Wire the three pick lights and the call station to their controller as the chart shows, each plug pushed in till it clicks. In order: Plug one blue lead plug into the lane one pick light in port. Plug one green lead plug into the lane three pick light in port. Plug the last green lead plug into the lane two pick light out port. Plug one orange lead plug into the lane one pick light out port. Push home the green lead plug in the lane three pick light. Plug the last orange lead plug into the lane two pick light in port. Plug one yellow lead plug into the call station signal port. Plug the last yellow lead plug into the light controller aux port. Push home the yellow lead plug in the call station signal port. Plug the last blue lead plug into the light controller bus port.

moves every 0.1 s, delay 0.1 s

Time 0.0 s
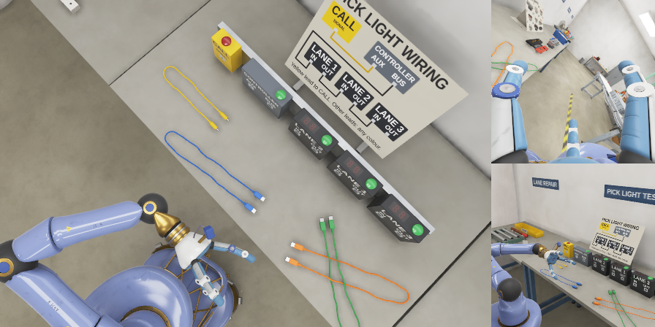C580 R484716215572507431434477429142t500418647i571541647m429541647e364705228

hold
B503498495
B511491483
B522483467
B530477455
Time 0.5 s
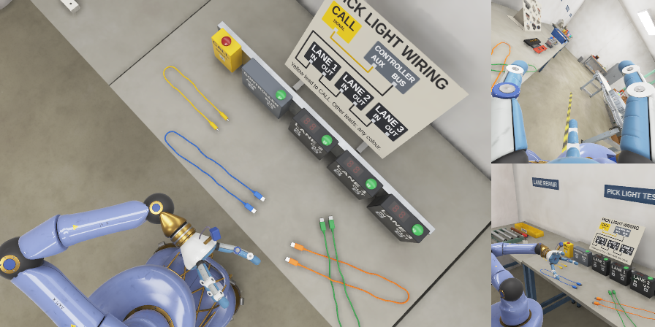C580 R489716214570507429432477431142t500418647i571541647m429541647e368705229

B534473447
B533473447
B530476452
B524481463
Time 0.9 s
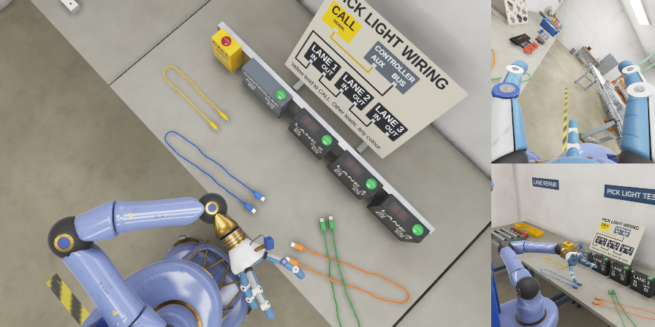C580 R515716207558507419422476442142t500418647i571541647m429541647e395705241

B515489479
hold
hold
hold
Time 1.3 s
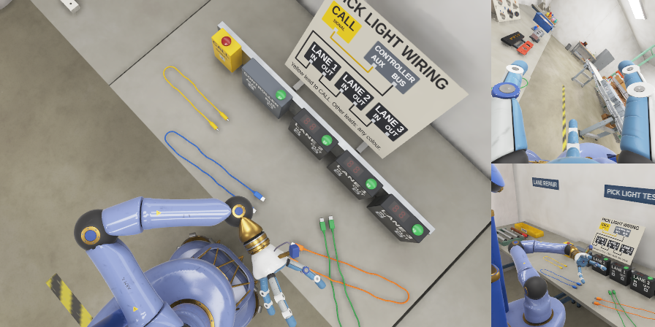C580 R523716204553507416419477447142t500418647i571541647m429541647e410705245

hold
hold
hold
R500498500
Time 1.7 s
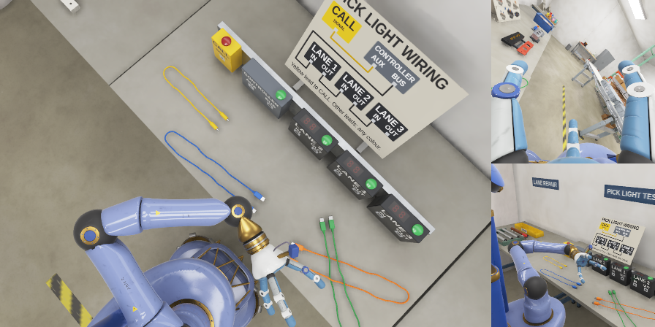C580 R523716204553507416419477447142t500418647i571541647m429541647e410705245

R500491500e500491500
R500483500e500482500
R500477499e500478500
R500474499e500477500
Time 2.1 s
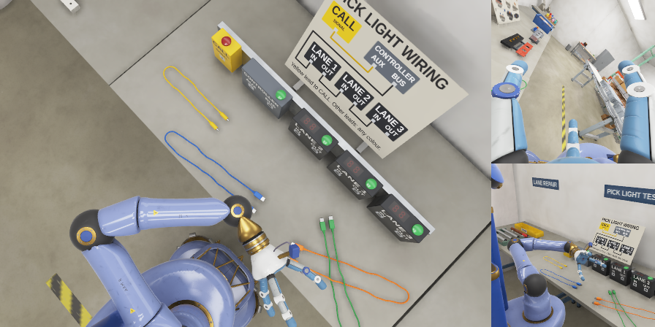C580 R523711204553507416419477446142t500418647i571541647m429541647e409701245

R500475500e500477500
R500479500e500478500
R501487500e501484501
hold
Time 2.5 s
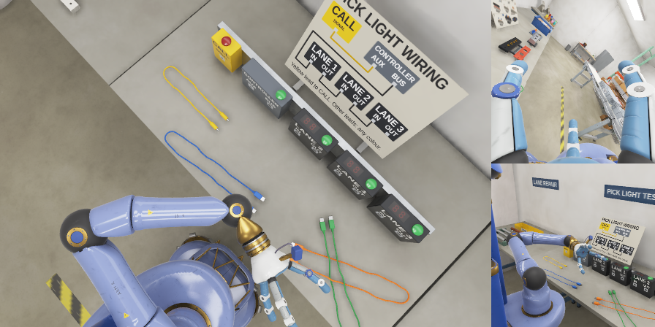C580 R523701204554507416419477446142t500418647i571541647m429541647e409691245

R500499500
hold
hold
hold
hold
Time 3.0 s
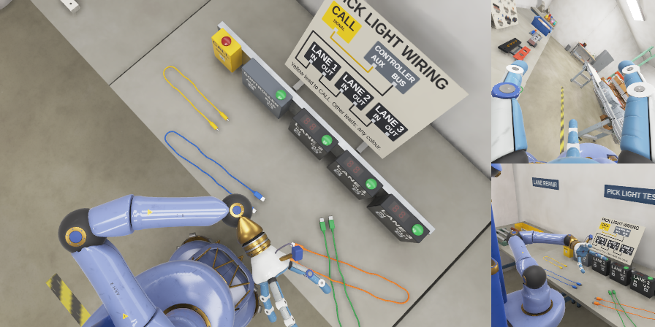C580 R523700204553507416419477446142t500418647i571541647m429541647e409689245

R501501502501499501500
R503503505502496503500
R505505509503493505500
R507507513504490507500
R509510519505487509500
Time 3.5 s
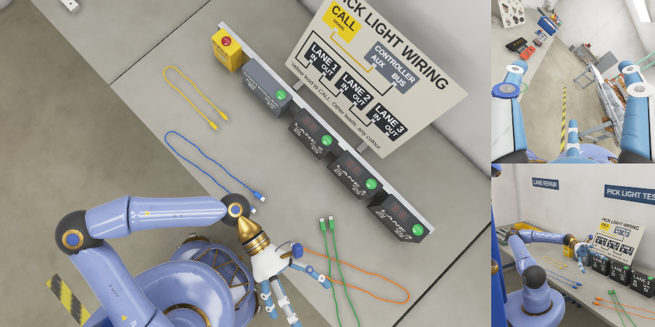C580 R524702206558511419423475442142t500418647i571541647m429541647e408687243

R509512526506484510500
R508514532507480512500
R507515539508476513500
R503516546509474514500
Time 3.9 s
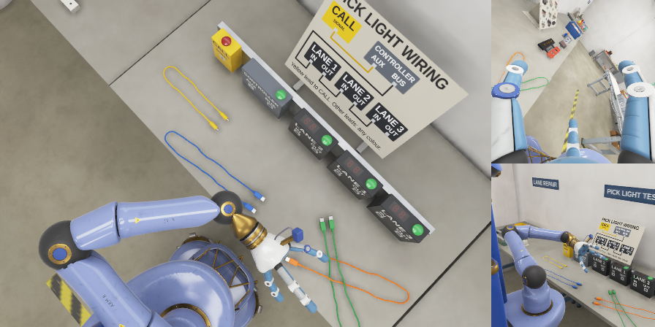C580 R528708218572527436443470424142t500418647i571541647m429541647e406676237

R498516555511470515500
R492515562512468514500
R484512568513465514500
R474508573514463513500
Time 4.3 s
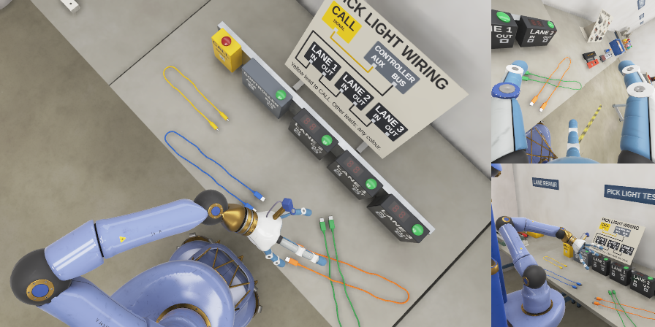C580 R527715241583550474485475404142t500418647i571541647m429541647e406660224

R464502575516462512500
R454495577518461511500
R446486575520460510500
R439478569523462509500
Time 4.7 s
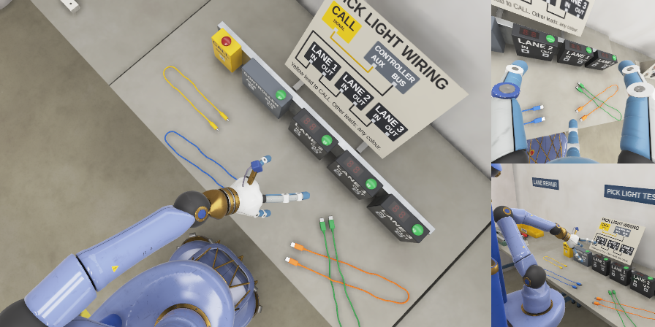C580 R512716275571563530541498409142t500418647i571541647m429541647e413643206

R434467562526465509500
R434455553530471510500e555474462
R452453534528485511500e547482470
R476460517523499511500e532490480
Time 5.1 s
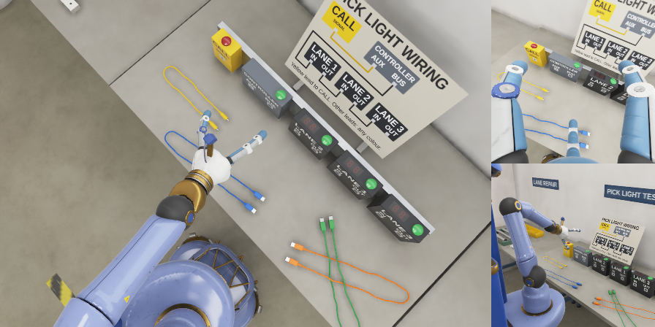C580 R483702303536550579576533444142t500418647i571541647m429541647e431631189

R489471507517507511500e522494486
R496481501512510511500e518496490
R500489496508511512500e517497493
R503496494505513512500e516498495
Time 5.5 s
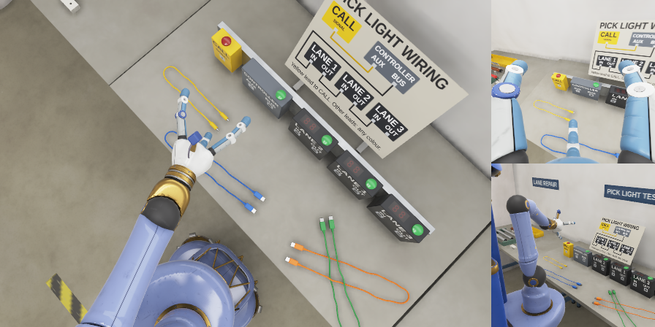C580 R476688307535533588565558452142t500418647i571541647m429541647e441628182

R509498495503515511500e519498500
R524496499502519510500e527499508
R545495502500525509500e537501520
R560504501493530507500e541506532
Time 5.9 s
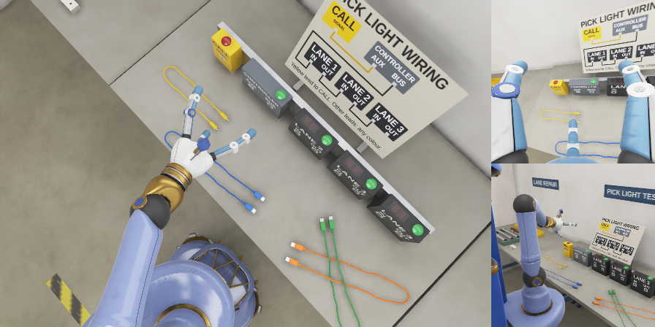C580 R481686305548536580543570443142t500418647i571541647m429541647e449627183

R559521496485530505500e537511542
R547537489478528505500e529515548
R531545483473525505500e519518550
R515547479469521506500e510521550
